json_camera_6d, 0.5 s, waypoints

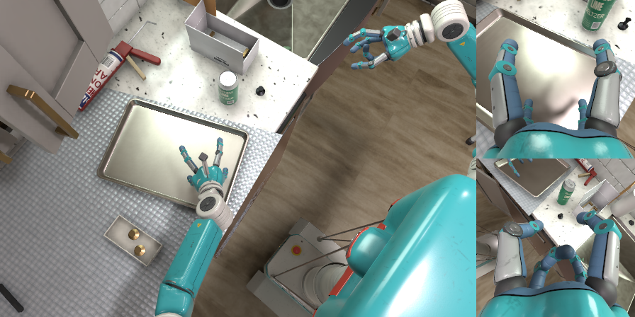R 298 -257 944, -82 24 52, 17 -76 62, 53, tips 0 -33 123, 48 0 123, 0 34 124, 17 0 84. L -93 5 1034, -19 -57 80, 60 -71 -36, 126, tips 0 73 123, 73 0 123, 0 -73 123, -73 0 123. Camera 1063, 1 -31 -95
{"right": {"position": [0.298, -0.257, 0.944], "rotation": [-0.549, -0.598, -0.584, 0.172, -0.765, 0.621], "gripper": 0.053, "thumb": [0.000, -0.033, 0.123], "index": [0.048, 0.000, 0.123], "middle": [0.000, 0.034, 0.124], "ring": [0.017, 0.000, 0.084]}, "left": {"position": [-0.093, 0.005, 1.034], "rotation": [-0.776, -0.415, -0.474, 0.603, -0.710, -0.365], "gripper": 0.126, "thumb": [0.000, 0.073, 0.123], "index": [0.073, 0.000, 0.123], "middle": [0.000, -0.073, 0.123], "ring": [-0.073, 0.000, 0.123]}}

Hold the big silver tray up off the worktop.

{"right": {"position": [0.216, -0.246, 0.998], "rotation": [-0.525, -0.586, -0.617, 0.315, -0.807, 0.500], "gripper": 0.053, "thumb": [0.000, -0.033, 0.123], "index": [0.048, 0.000, 0.123], "middle": [0.000, 0.033, 0.124], "ring": [0.017, 0.000, 0.084]}, "left": {"position": [-0.040, 0.026, 1.048], "rotation": [-0.773, -0.422, -0.474, 0.608, -0.707, -0.362], "gripper": 0.126, "thumb": [0.000, 0.073, 0.123], "index": [0.073, 0.000, 0.123], "middle": [0.000, -0.073, 0.123], "ring": [-0.073, 0.000, 0.123]}}
